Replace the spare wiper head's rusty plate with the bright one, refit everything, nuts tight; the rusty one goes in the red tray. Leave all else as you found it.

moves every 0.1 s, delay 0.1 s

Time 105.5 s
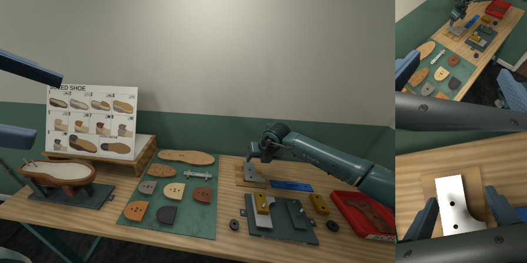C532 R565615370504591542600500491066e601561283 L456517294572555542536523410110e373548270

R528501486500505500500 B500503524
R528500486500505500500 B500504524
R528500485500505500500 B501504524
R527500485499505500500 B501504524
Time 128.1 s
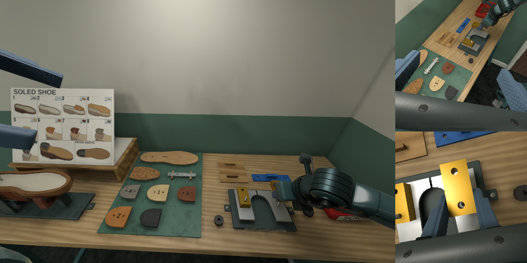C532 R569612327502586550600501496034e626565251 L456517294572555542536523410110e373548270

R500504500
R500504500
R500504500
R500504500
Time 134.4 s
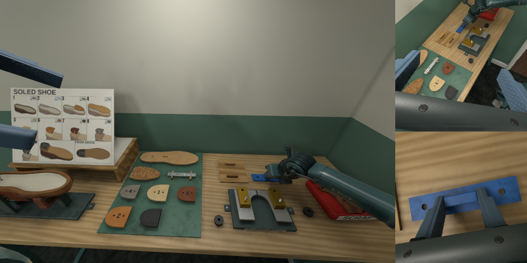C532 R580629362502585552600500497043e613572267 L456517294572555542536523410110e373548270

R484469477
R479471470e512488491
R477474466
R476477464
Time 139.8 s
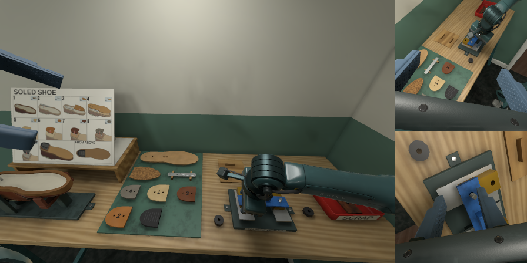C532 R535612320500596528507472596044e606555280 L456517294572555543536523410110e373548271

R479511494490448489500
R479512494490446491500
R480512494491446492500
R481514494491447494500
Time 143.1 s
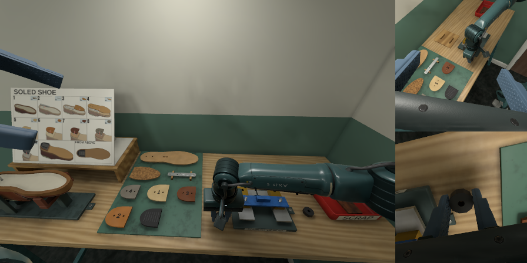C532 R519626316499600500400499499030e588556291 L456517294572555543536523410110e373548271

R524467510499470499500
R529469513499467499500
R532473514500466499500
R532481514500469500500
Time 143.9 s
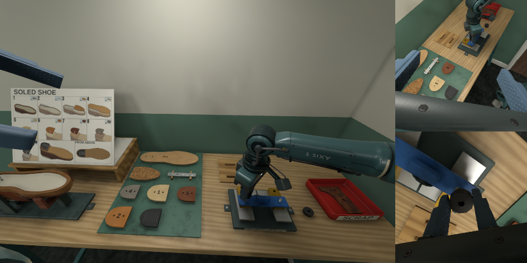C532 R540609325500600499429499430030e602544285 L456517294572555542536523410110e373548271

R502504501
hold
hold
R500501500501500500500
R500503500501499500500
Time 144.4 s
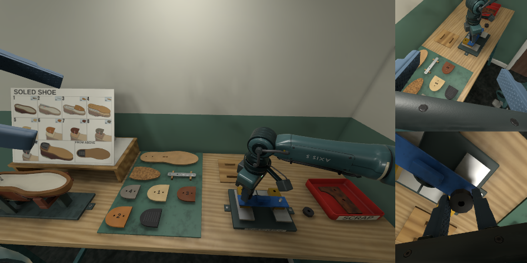C532 R541611325500600499430499428030e603545284 L456517294572555542536523410110e373548271

R500504500
R500504500
R500504500
R500504500
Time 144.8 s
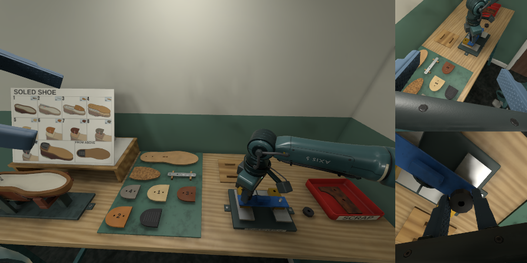C532 R541612325500600500431500428030e603545284 L456517294572555543536523410110e373548271

R500504500
R500506500
R500507500
R500500501
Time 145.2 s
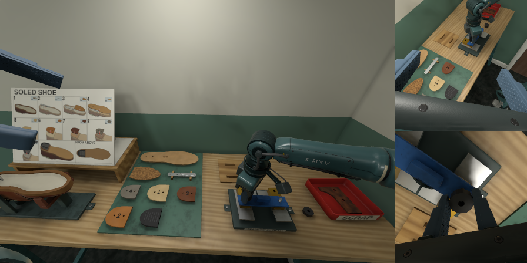C532 R541613326500600501431500428030e603546284 L456517294572555543536523410110e373548271

R500500500
hold
hold
hold
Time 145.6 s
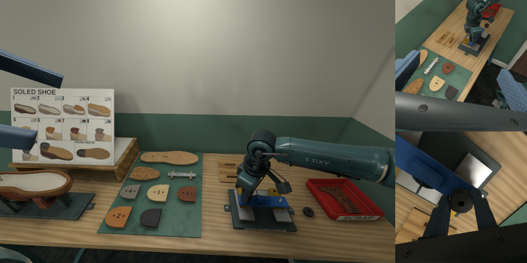C532 R541613325500600500431500428030e603546284 L456517294572555542536523410110e373548270

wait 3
R500500500
R500501500
R500503500
R500505500
R500507500
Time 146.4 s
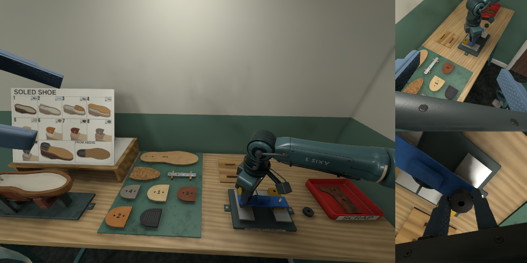C532 R541613325500600500431500428030e603546284 L456517294572555543536523410110e373548271

R500508500
R500500501
hold
R500500500
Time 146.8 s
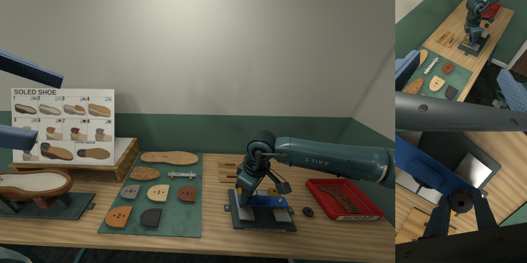C532 R541613325500600500431500428030e603546284 L456517294572555542536523410110e373548271

hold
hold
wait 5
R500500501
R499501501
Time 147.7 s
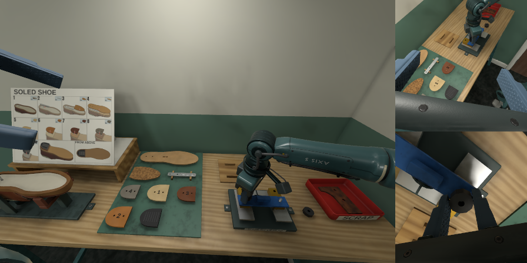C532 R541613325500600500431500428030e603546284 L456517294572555543536523410110e373548271

R498501500
R498501499
R499500498
R500500498
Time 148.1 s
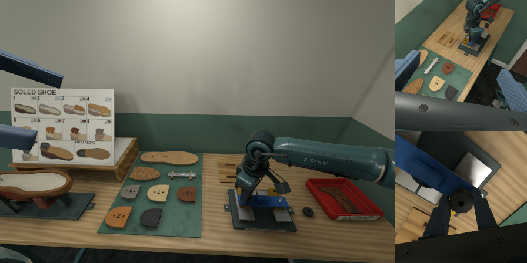C532 R540613326500600500431500428030e602546284 L456517294572555543536523410110e373548271

R501500498
hold
R501501499
R500502500
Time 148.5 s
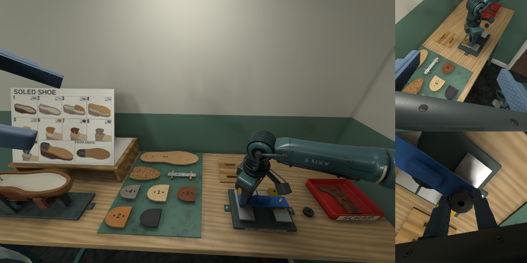C532 R541613325500600501431500428030e603546284 L456517294572555542536523410110e373548270

R500504500
hold
R500502499
R499501499
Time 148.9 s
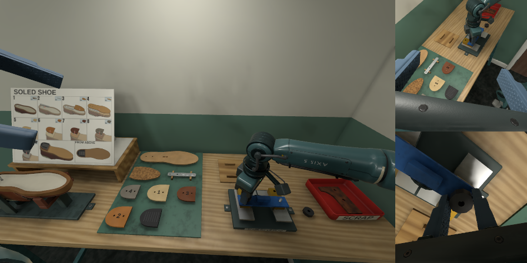C532 R541615325500600500431500428031e603547284 L456517294572555542536523410110e373548270

hold
hold
hold
R499501499500523500500
R499501499500546500500
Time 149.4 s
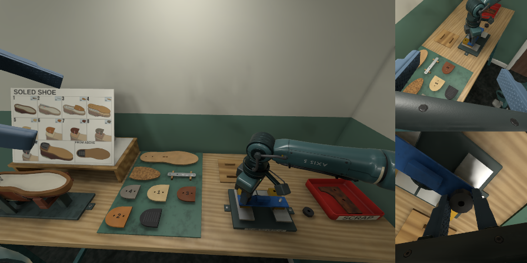C532 R541615325500600500431500428030e602547284 L456517294572555543536523410110e373548271

R499501499500556501500
R500501499501556501500
R500501499501556501500
R500501499500556501500
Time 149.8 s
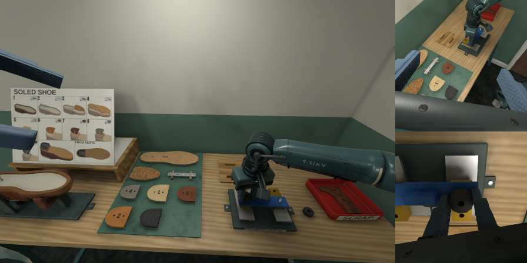C532 R541615325501600500400501493030e602548284 L456517294572555542536523410110e373548271

R500501499500556501500e500500500
R500501499501556501500
R500501499501556502500
R500501499501556502500
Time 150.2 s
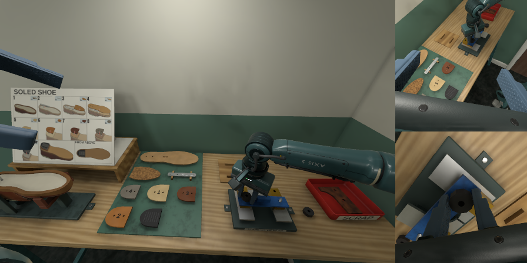C532 R541615325501600500427501569030e602549285 L456517294572555542536523410110e373548271

R500501499501556501500
R501501499501555501500
R501501498501555501500
R501501498501556501500
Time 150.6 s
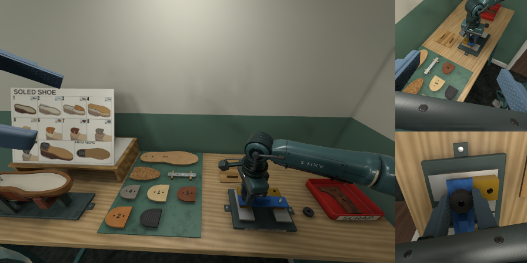C532 R541615326501600499500501600030e602550284 L456517294572555542536523410110e373548270

R501501498502556501500
R501501498502556501500
R501501498501556500500e501501499
R500501497500555500500
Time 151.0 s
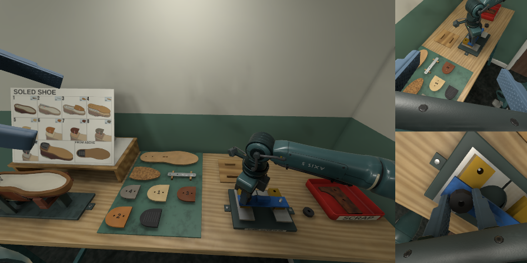C532 R541615326500600500574500567030e603553284 L456517294572555542536523410110e373548270

R500501497500555500500
R500501497500556501500
R500501497500556501500
R500501497500556501500
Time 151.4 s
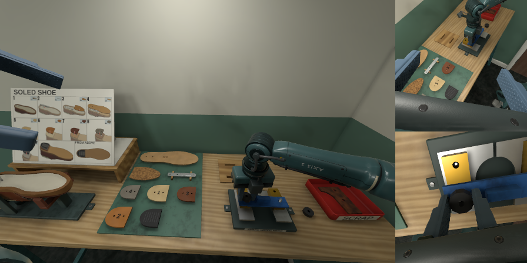C532 R541615326500600500600500492030e602554283 L456517294572555542536523410110e373548271

R500501497500556501500
R499501497500555501500
R499501497501555501500e501503499
R499501497501556501500
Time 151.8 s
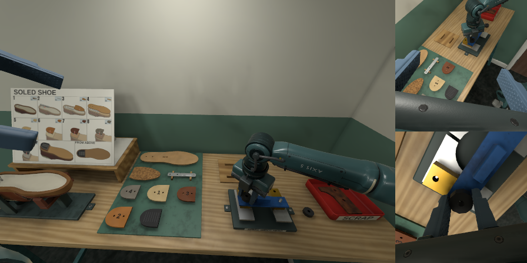C532 R541615326501600500562499421030e602557283 L456517294572555542536523410110e373548271

R499501498501556502500
R499501498501552502500
R499501498501533501500
hold
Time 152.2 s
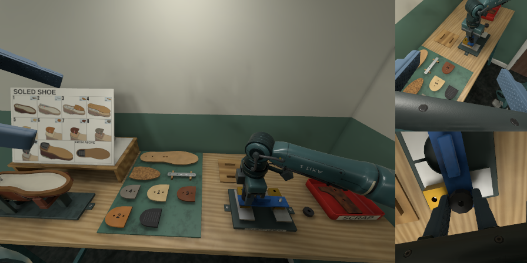C532 R541615326501600500486500401030e602558283 L456517294572555542536523410110e373548270

R499500498500502501500
hold
hold
R500500500500500500500
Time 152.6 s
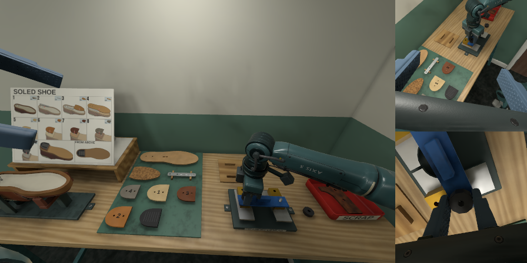C532 R541615326501600500475500403030e602558283 L456517294572555542536523410110e373548270

hold
hold
hold
R500500499500476500511
R499500498500453500500
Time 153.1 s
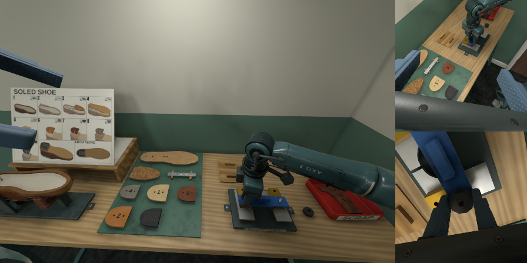C532 R541615326501600500478500402030e602558283 L456517294572555542536523410110e373548270

R499500498500445499500
R500500500500445499500
R500500501499445499500
R500500501499444499500
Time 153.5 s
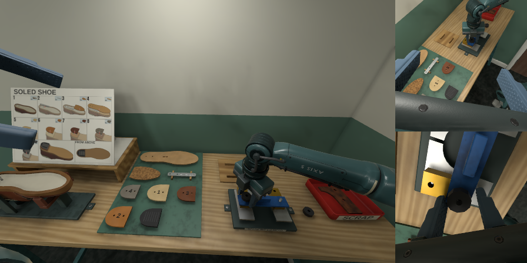C532 R541615325501600500555500417041e602557283 L456517294572555543536523410110e373548270

R500500500499444500500
R500500500499445500500
R501500500500444499500
R500500500500444499500
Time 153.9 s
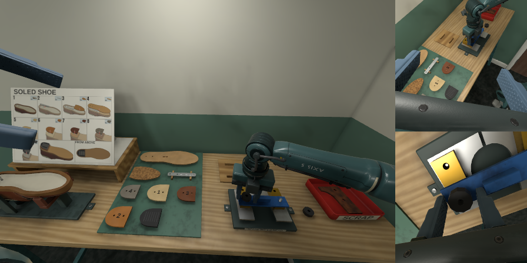C532 R541615325500600499599500484041e602555283 L456517294572555543536523410110e373548270

R500500500500445499500
R500500500499444500500
R500500500499444500500
R500499501500444499500
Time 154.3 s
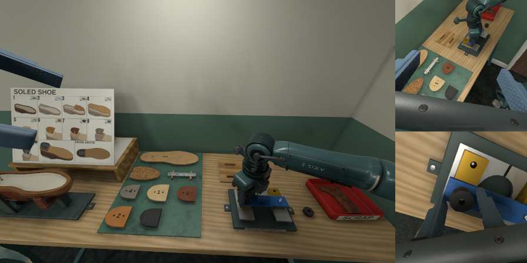C532 R541615325500600500579500562041e603553284 L456517294572555543536523410110e373548270

R500499500500444499500
R500500500499444499500
R500500500499444499500e500493501
R500500501500445499500
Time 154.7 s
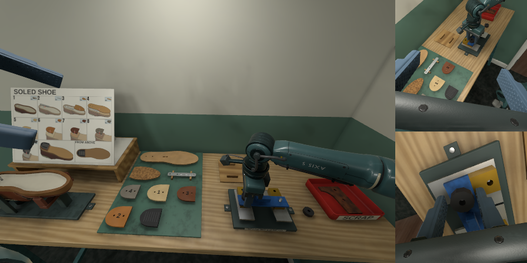C532 R541615325500600500508500600041e603552284 L456517294572555543536523410110e373548270

R500500500500444499500
R500500500499444500500
R500500500499444499500
R500500500499445499500
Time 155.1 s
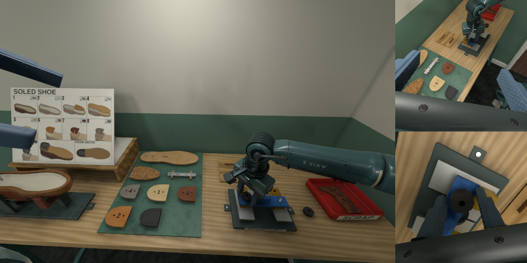C532 R541615325500600500432500573041e603549284 L456516294572555542536523410110e373547270

R500500500499445499500
R500500500500444499500
R500500500500444499500
R500500500500445499500
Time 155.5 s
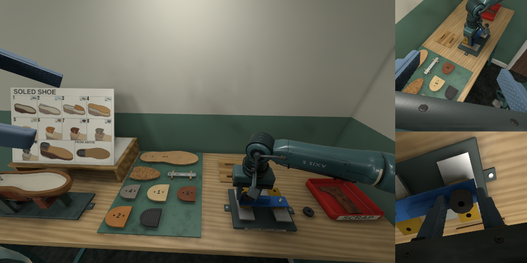C532 R541615325500600500400500500041e602548284 L456516294572555543536523410110e373547270

R500500501499445499500
R500500500499452499460
R500500500500490500460
R500500500500531501460
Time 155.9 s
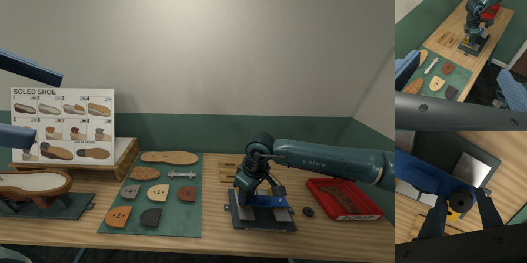C532 R541615325500600500423500436035e602548284 L456516294572555543536523410110e373547270

R500500500500551501500e500499500
R500500500500556501500
R500500500501556501500
R500500500501556501500
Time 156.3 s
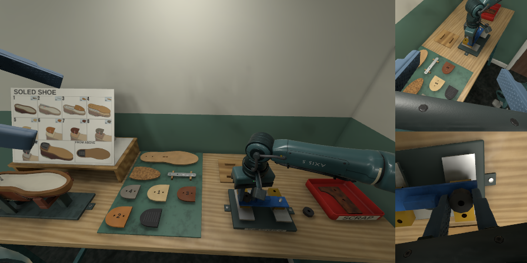C532 R541615326501600500400501504030e602548285 L456517294572555543536523410110e373548271

R500500500501555501500
R500500500501555502500
R500500500501556502500
R500500500501556502500
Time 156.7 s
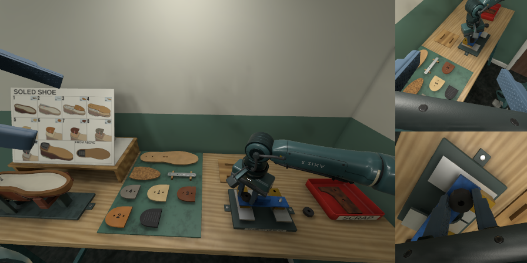C532 R541615326501600500434501576030e602550284 L456517294572555542536523410110e373548270

R500500500501556501500
R500500499502556501500e501502499
R500500499502556501500
R501501499502556501500
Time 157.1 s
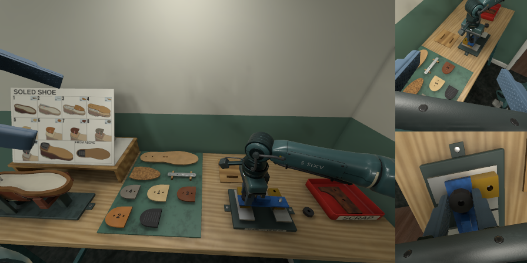C532 R541615326501600499511501599030e602551284 L456517294572555542536523410110e373548270

R501501499501556501500
R500501499501555501500e500501500
R500501499501555501500
R500501499501556501500
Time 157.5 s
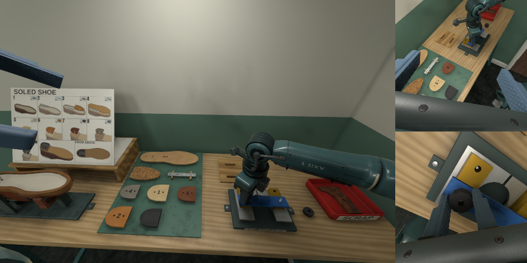C532 R541615326500600500580500559030e602552284 L456517294572555542536523410110e373548271

R500501499501556500500
R500501499500555500500
R500501499500556501500
R500501499501556501500
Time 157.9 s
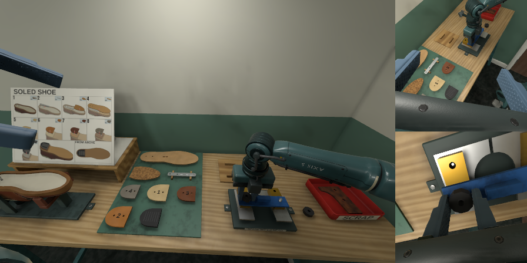C532 R541615326500600500598500482030e602554284 L456517294572555542536523410110e373548270

R500501499501556501500
R500501499501556501500
R500501499501556502500
R500501499501555502500e502503498
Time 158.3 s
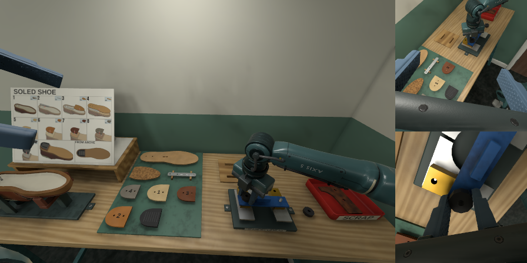C532 R541615326501600500553499415030e602556283 L456517294572555542536523410110e373548270

R500501499501556502500
R500501499501552501500
R500501499501533501500
hold
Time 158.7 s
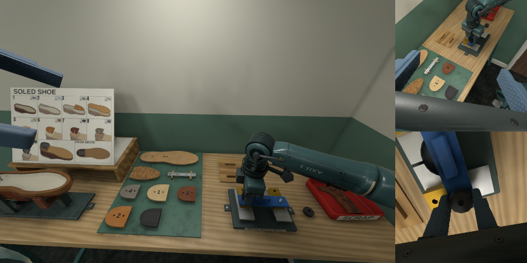C532 R541615326501600500480500402030e602558283 L456516294572555542536523410110e373547270

hold
hold
R500500500500500500500
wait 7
R500500500500477500511
R500501499500454499500
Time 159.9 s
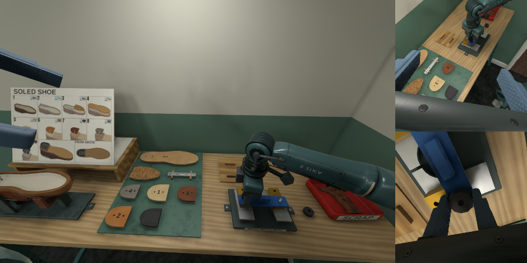C532 R541615326500600500475500403030e602559283 L456516294572555543536523410110e373547270

R500501499500445499500
R500500500500444499500
R500500500500444499500
R500499500500445499500
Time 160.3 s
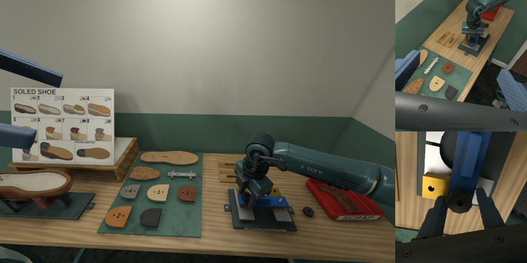C532 R541615325500600500547500412041e602557283 L456516294572555543536523410110e373547270

R500500500499445499500
R500500500499444499500
R500500500499443500500
R500499500500444500500
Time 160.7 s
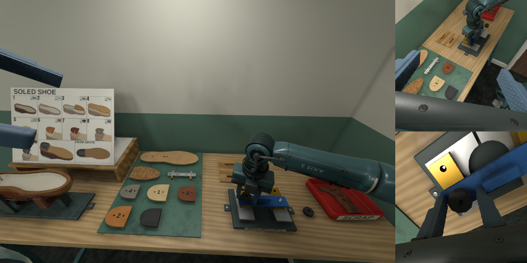C532 R541615325501600500597500474041e602555283 L456516294572555543536523410110e373547270

R500500501500445499500
R500500500500444499500
R500500500499444499500
R500500500499445499500
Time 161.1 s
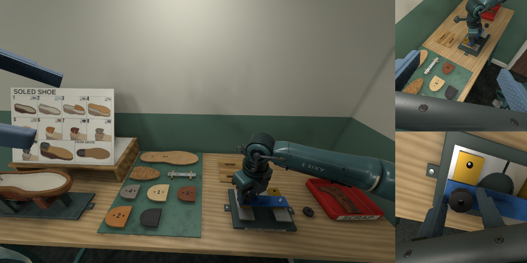C532 R541615326500600500584500554041e603553283 L456516294572555543536523410110e373547270

R500500500500445499500
R500500500500444499500
R500500500500444499500
R500500500499444499500e500493501
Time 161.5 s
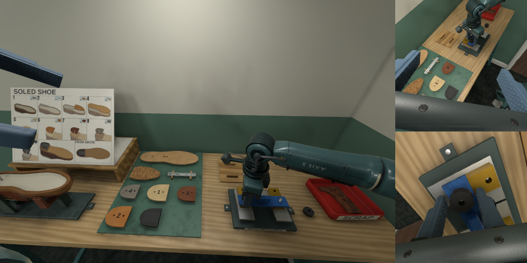C532 R541615325500600500518500598041e603552284 L456516294572555543536523410110e373547270

R500500500499444499500
R500499501500445499500
R500500500500444499500
R500500500499444499500
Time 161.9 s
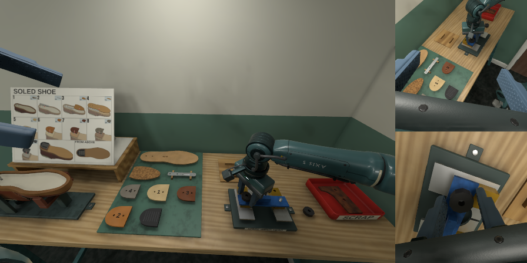C532 R541615326500600500441500580041e603549284 L456516294572555542536523410110e373547270

R500500500499445499500
R500500500500445499500
R500500500500444499500
R500500500499444499500
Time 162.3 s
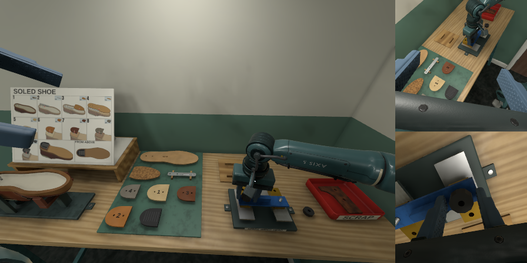C532 R541615325500600500401500511041e603548284 L456516294572555543536523410110e373547270

R500500500499445499500
R500500500500452499460
R500500500500490500460
R500500500500531501463
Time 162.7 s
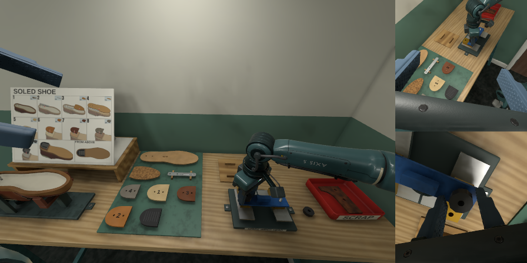C532 R541615326500600500422500438037e603548284 L456516294572555543536523410110e373547270

R500500500500552501500e500499500
R500500500500556501500
R500500500500556501500
R500500500501556502500
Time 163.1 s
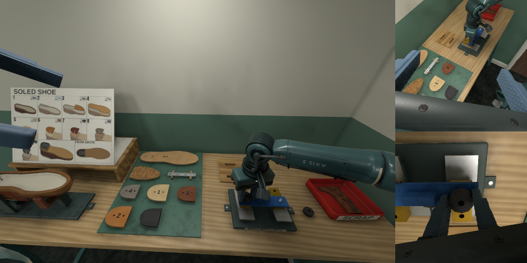C532 R541615326501600500400501493031e602548284 L456516294572555542536523410110e373547270

R500500500501556502500
R500500500501555502500
R500500500501556502500
R500500500501557502500
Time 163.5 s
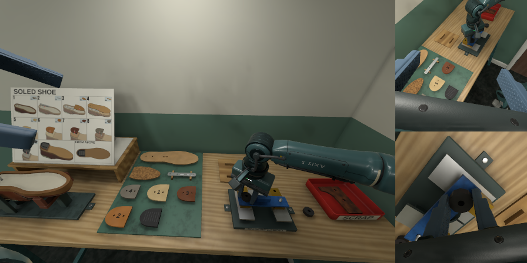C532 R541615326501600500427501568031e602549284 L456516294572555542536523410110e373547270

R500500500501556502500
R500500500501556501500e501502499
R501500500501555501500
R501500499502555501500
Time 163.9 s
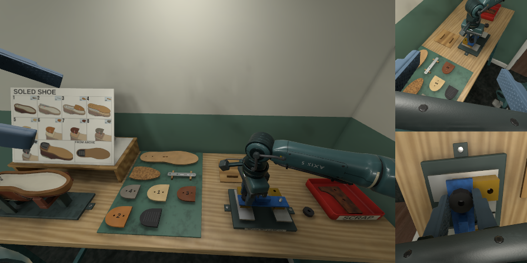C532 R541615326500600499501501600031e602551284 L456516294572555542536523410110e373547270

R501501499502556501500
R500501499501556500500
R500501499501555500500e500501500
R500501499501555500500
